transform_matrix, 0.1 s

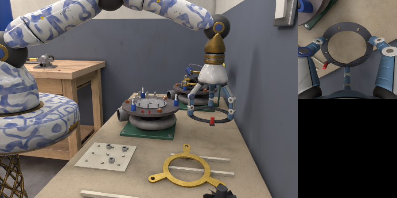R 650 136 80, 1 0 -100, 91 41 1, 118, tips 0 -67 147, 58 33 147, -59 33 147. Base. Camera 580 -574 317, -17 94 -28, 98 18 1
matrix: -0.407 0.914 0.007 0.650 0.914 0.407 0.003 0.136 0.000 0.007 -1.000 0.080; gripper: 0.118; thumb: 0.000 -0.067 0.147; index: 0.058 0.033 0.147; middle: -0.059 0.033 0.147
base: 0.000 0.000 0.000

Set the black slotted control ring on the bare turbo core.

matrix: -0.407 0.914 0.004 0.627 0.914 0.407 0.001 0.137 0.000 0.004 -1.000 0.143; gripper: 0.104; thumb: 0.000 -0.040 0.147; index: 0.025 0.014 0.145; middle: -0.025 0.014 0.145
